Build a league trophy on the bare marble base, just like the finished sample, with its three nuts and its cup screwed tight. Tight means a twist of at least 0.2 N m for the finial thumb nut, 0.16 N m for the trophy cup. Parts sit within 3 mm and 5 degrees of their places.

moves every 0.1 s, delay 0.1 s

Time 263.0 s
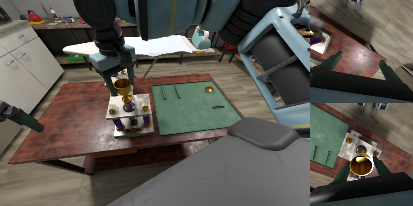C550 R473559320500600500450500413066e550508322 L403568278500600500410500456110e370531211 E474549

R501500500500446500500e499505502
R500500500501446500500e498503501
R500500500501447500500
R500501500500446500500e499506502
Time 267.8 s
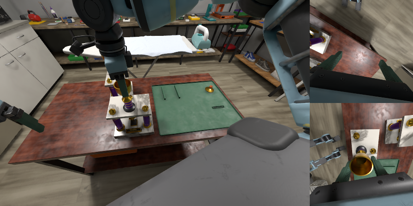C550 R473560319500600499466501594056e548492313 L403568278500600500410500456110e370531211 E474549

R500500500501454500500
R500500500500446500500e503521513
R500500500500446500500
R500500500500447500500
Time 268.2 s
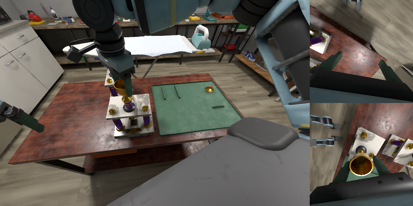C550 R473559319500600499416500555066e550499318 L403568278500600500410500456110e370531211 E474549

R500500500500447500500e500511506
R500501500500446500500
R500500500501446500500
R500501500501446500500e499509504
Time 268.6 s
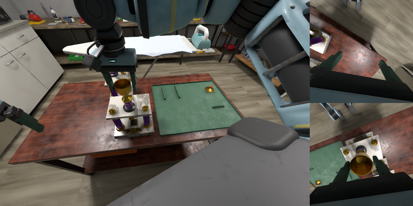C550 R473560320499600499403499477066e550505321 L403568278500600500410500456110e370531211 E474549

R500500500500446499500
R500500499500446499500
R500501499500447500500e499510504
R500501500500447500500
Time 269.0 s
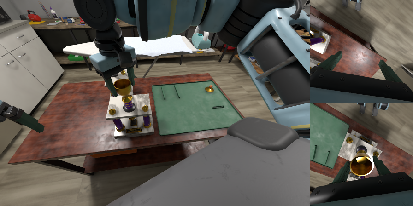C550 R473560319500600499451499413066e550509322 L403568278500600500410500456110e370531211 E474549

R500500500501448500500e500503501
R500500500501448500500
R500499500500447500500e501506502
R500501500500446500500
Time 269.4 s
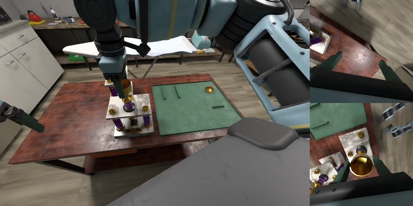C550 R473560320500600500528500404066e549512323 L403568278500600500410500456110e370531211 E474549

R500500500500446500500e499507502
R500500500500446500500
R500500500501446500500e500507502
R500501500501446500500
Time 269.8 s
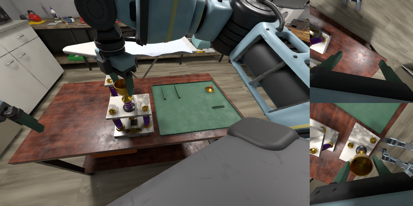C550 R473559320500600499589500455066e549515324 L403568278500600500410500456110e370531211 E474549

R500500500500447500500e497505501
R499500500500447500500
R500500500500446500500
R500500500500446500500e499505501
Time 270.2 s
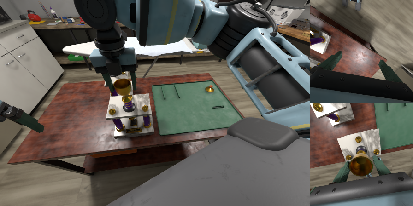C550 R473559320500600499594500534066e548519325 L403568278500600500410500456110e370531211 E474549

R500500500501446500500
R500500499501446500500
R500500499500451500487
R500500500500487500500e501499500
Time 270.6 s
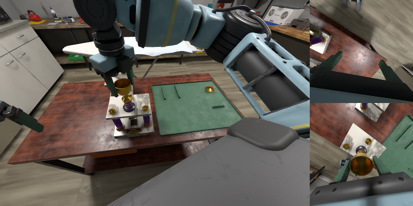C550 R473559319500600500540500591066e547521325 L403568278500600500410500456110e370531211 E474549

R500501501500529500500
R500501500500550500500
R500501500500554500500e502495499
R500501500499554500500
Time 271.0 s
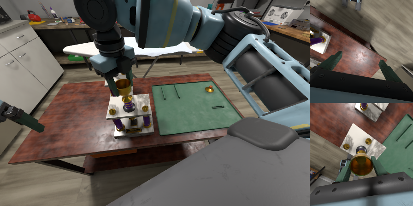C550 R473560320500600500574500568057e548519325 L403568278500600500410500456110e370531211 E474549

R500501500499554500500e501491498
R500500501500554500500
R500500501500554500500
R500500501500554500500e501492498
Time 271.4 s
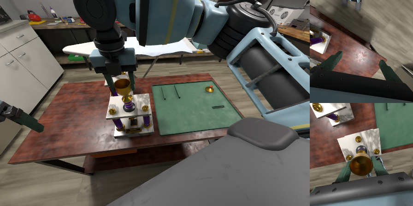C550 R473559319500600499600500492057e548516324 L403568278500600500410500456110e370531211 E474549

R500500501500554500500
R501500501500554500500
R501500501500554500500e503492498
R501500501500554500500
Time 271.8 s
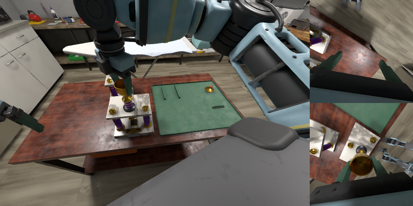C550 R473560319500600499563500422057e549513323 L403568278500600500410500456110e370531211 E474549

R501500501500554500500e503490497
R500500500500554500500
R501500500500554500500e501489496
R500500500500554500500
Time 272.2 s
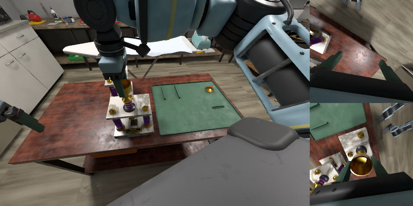C550 R473560320500600500486500401057e549509322 L403568278500600500410500456110e370531211 E474549

R501500500500554500500e501490496
R500500500500554500500
R500500500500554500500e501488495
R500500501500554500500
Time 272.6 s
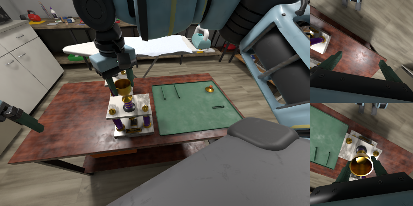C550 R473560319500600500418500443056e549504320 L403568278500600500410500456110e370531211 E474549

R500500501500554500500e501487494
R500500501500554501500
R500500501500553501500e500487493
R500500501500553500500
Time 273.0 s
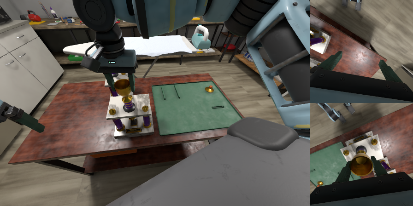C549 R473560320500600500402500521056e549499318 L403568278500600500410500456110e370531212 E474549

R500500501500554500500
R500500501500554501500e499487492
R500499501500552501500
R500499501500533500500
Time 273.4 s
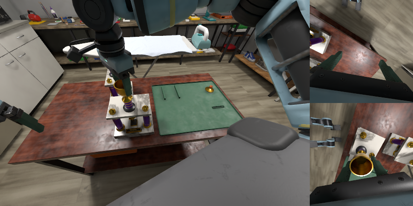C550 R473560319500600499448501585056e549494314 L403568278500600500410500456110e370531211 E474549

R500499501500512500500
hold
hold
R500499501501477500514e501503502
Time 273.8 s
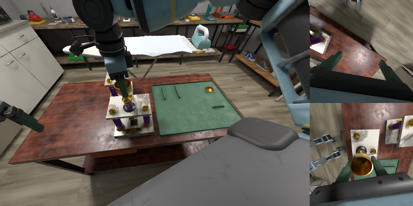C550 R473560319500600499466501594056e548493314 L403568278500600500410500456110e370531211 E474549

R500500501501454500509
R500500500500446500500e503513509
R500500500500446500500
R500500500500446500500e501512507
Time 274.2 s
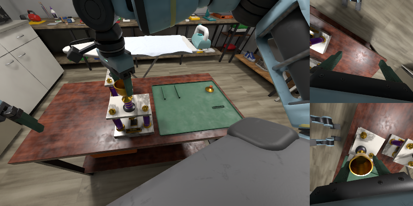C550 R473560320499600500416500555065e549498317 L403568278500600500410500456110e370531211 E474549

R500501499500446499500
R500500499501446500500
R500500500500446500500e501510505
R500500500500446500500
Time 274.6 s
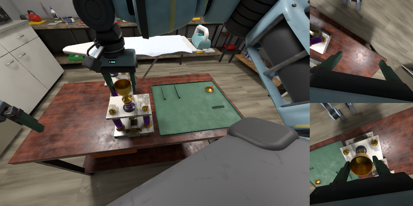C550 R473560319499600500403499476065e550503320 L403568278500600500410500456110e370531211 E474549

R500500500500446500500
R500501500501446500500e499509504
R500501500501447500500
R500500499501446500500
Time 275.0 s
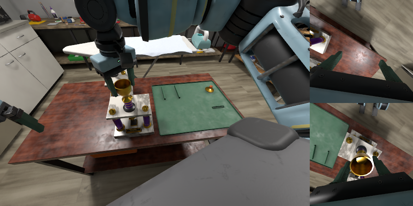C550 R473560320499600500451499413065e550508322 L403568278500600500410500456110e370531211 E474549

R500500500500446499500e500509503
R500500500500446499500
R500500500500446500500
R500501500501446500500e500509503
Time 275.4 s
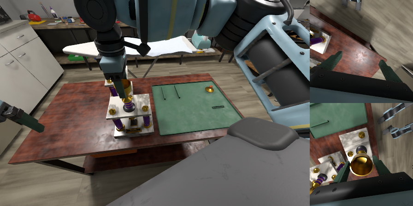C550 R473560319500600499530499405065e549513323 L403568278500600500410500456110e370531211 E474549

R500500500501446500500
R500500500500446500500e500507502
R500501500500446500500
R500500500500446500500
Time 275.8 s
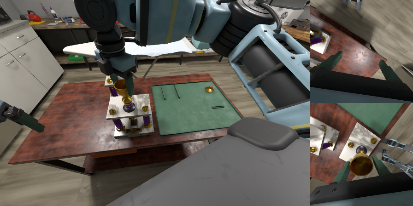C550 R473560320500600499590500457065e549516324 L403568278500600500410500456110e370531211 E474549

R500500500501446500500e498505501
R500500500501446500500
R500499500500446500500
R500500500500446500500e499505501
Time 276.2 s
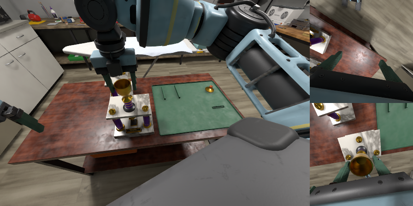C550 R473560320500600500593500537065e548519325 L403568278500600500410500456110e370531211 E474549

R500501500500446500500
R500500500500446500500
R500500500500454500488e499506501
R500500500500491500500
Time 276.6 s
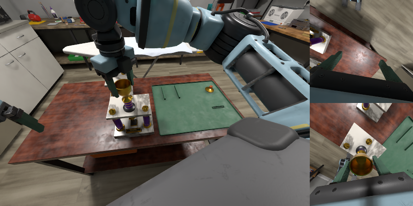C550 R473560320500600499538501593065e547522326 L403568278500600500410500456110e370531211 E474549

R500500500500532500500e502494499
R500500500500551500500
R500500500500554500500
R500500500500553500500e503494499
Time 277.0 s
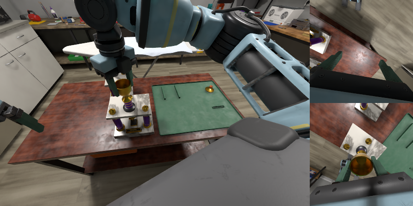C550 R473560319500600499574501567057e548520325 L403568278500600500410500456110e370531211 E474549

R500500500500554500500
R500500500500554500500e501491498
R500500500500553500500
R500500500500553500500
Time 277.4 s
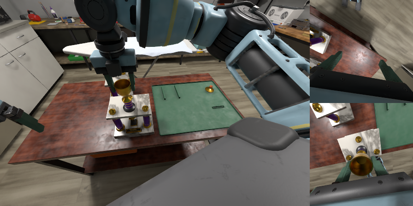C550 R473560319499600500600501492057e549517325 L403568278500600500410500456110e370531211 E474549

R501500500499554500500e500492498
R501500500499554500500
R501500501500553500500e502489497
R501500501500553500500
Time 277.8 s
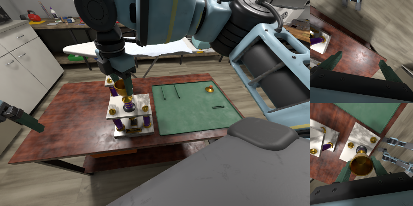C550 R473560319499600499563500422057e549513324 L403568278500600500410500456110e370531211 E474549

R501500500500554500500
R501500500500554500500e501491497
R501500500500554500500
R501500500499554500500e501489496
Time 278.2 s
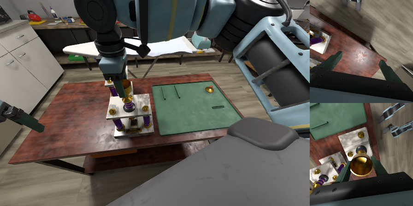C550 R473560319500600500487500401057e550509322 L403568278500600500410500456110e370531211 E474549

R501500500499554500500
R501499500500553500500
R500499500500553500500e500489495
R500499500500553500500
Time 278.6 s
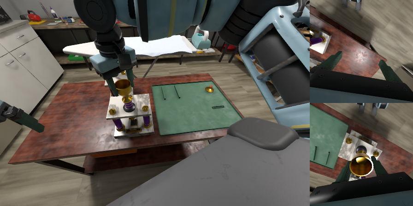C550 R473560319500600500419500441057e550505320 L403568278500600500410500456110e370531211 E474549

R500499500500554500500e500488494
R500499500500554500500
R500499500500550500500e500488494
R500499501500531501500
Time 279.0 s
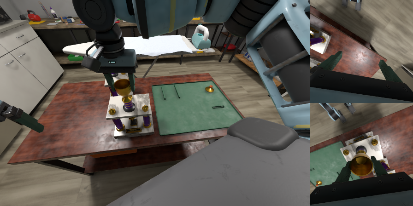C550 R473560319500600499402500518057e549500318 L403568278500600500410500456110e370531211 E474549

hold
R500499500500502500507
hold
hold
hold
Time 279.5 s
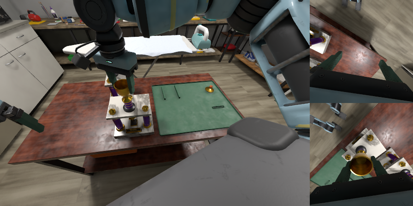C550 R473560320500600500406500535056e549499318 L403568278500600500410500456110e370531211 E474549

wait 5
R500499500500480500514
R500499500500460500510e501508504
R501500500500452499500
R501500500500452499500
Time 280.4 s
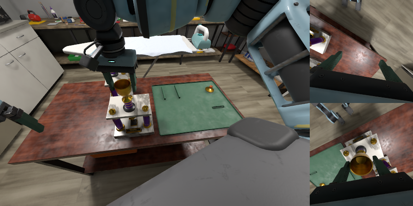C550 R473560319500600499401500488066e550502319 L403568278500600500410500456110e370531211 E474549

R500500500500452500500e500508504
R500500500500452500500
R500500499501452500500
R500501500500452500500e500510504
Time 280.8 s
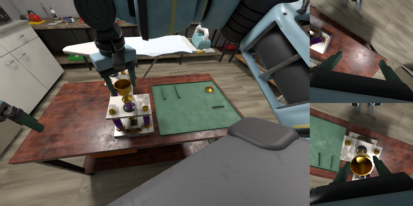C550 R473560319500600500434499425066e550507321 L403568278500600500410500456110e370531211 E474549

R500501500500451500500
R500500500500451500500
R500500500501452500500e499508503
R500500500501452500500
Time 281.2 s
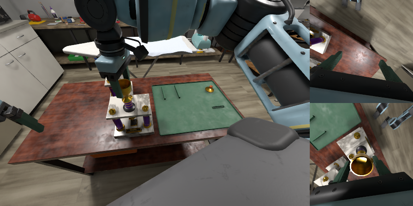C550 R473560320499600499502499400066e549511323 L403568278500600500410500456110e370531211 E474549

R500500500500452500500e500506502
R500500500500458500487
R500500500500493500500
R500500500500530500500e500494498
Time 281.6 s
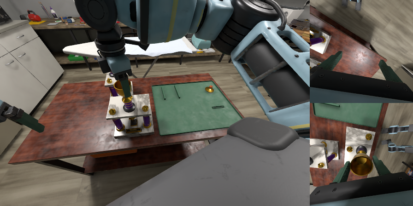C550 R473560320499600499548500412057e549513324 L403568278500600500410500456110e370531211 E474549

R500500500500546500500
R500500500500549500500
R500500500500549500500e500489496
R500500500500546500500
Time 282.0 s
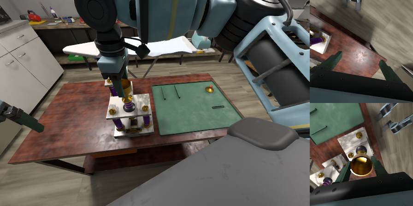C550 R473560319499600500478499402057e550509322 L403568278500600500410500456110e370531211 E474549

R500500500500529500500
R500500501500510500500
hold
hold
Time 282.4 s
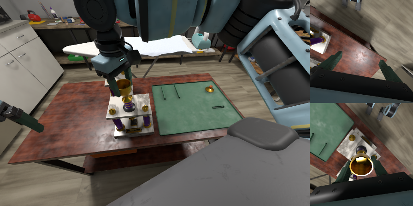C550 R473560319500600500454499411057e550508322 L403568278500600500410500456110e370531211 E474549

R500500501500514500500
R500500501500528500500
R500500501500532500500e500492497
R500500501500532500500
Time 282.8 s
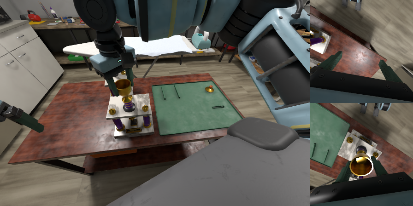C550 R473560319500600500429500430057e550506321 L403568278500600500410500456110e370531211 E474549

R500500501500533500500
R500500501500533500500e500492496
R500499501500533500500
R500499500500532500500
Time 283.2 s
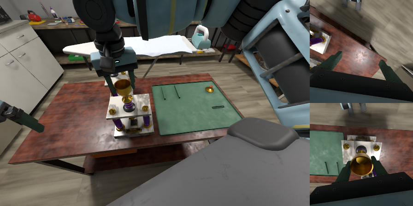C550 R473560319500600500404500471058e549503320 L403568278500600500410500456110e370531211 E474549

R500499501500521501500
hold
R501500500
hold
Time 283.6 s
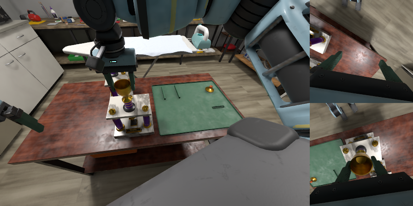C550 R473560320499600500401499489057e550503319 L403568278500600500410500456110e370531211 E474549

R501500499499504500500
R501500499499523500500e499492496
R501500500500544499500
R501499501500554499500
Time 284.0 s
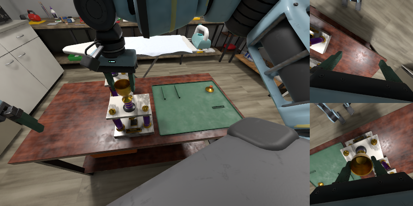C550 R473560319500600499402500521058e549500318 L403568278500600500410500456110e370531211 E474549

R501499502500553500515e499487493
R501500502500534500500
hold
R499500499500502500500
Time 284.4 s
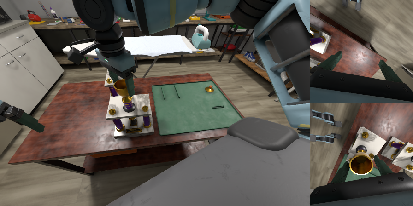C550 R473560320500600499425501566073e549497316 L403568278500600500410500456110e370531211 E474549

R499497500
R500486500
R503474501500500500464e505500501
R514469507500498500500
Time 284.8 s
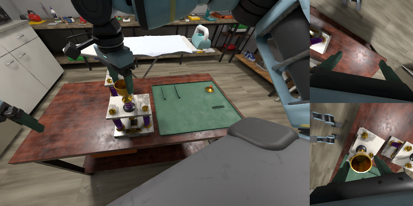C550 R473554320500600499425501566070e550496316 L403568278500600500410500456110e370531211 E474549

R527474516500495500500
R538491521500493500500
R543511524500492500500
R545520525500492500500
